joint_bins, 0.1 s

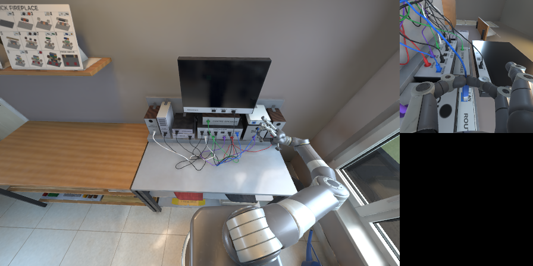R joints 77 99 72 56 -26 104 -143, 635 -274 242, 42 91 3, -1 -3 100, 0, tips 0 -12 158, 30 95 176, 0 8 160, -30 105 172. Torso joints 812. Base. Camera 21 153 920, 68 -3 -74, -4 -100 0

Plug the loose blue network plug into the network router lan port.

121 130 129 119 126 135 124 1 128 128 128 128 128 128 128 128 128 128 128 128 128 128 128 128
